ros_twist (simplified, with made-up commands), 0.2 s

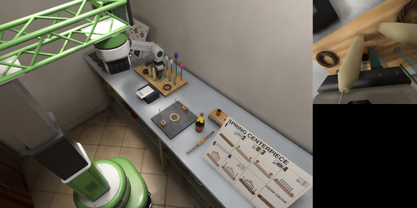R 742 262 58, 0 0 -100, 26 97 0, 28. Base. Camera 77 -677 1057, 35 55 -76, 79 -61 -8

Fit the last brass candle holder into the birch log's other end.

twist: {linear: {x: 0.001, y: 0.001, z: 0.037}, angular: {x: 0.00, y: 0.00, z: 0.00}}
gripper: {position: 0.020}
cmd_vel: {linear: {x: 0.000, y: 0.000}, angular: {z: 0.00}}
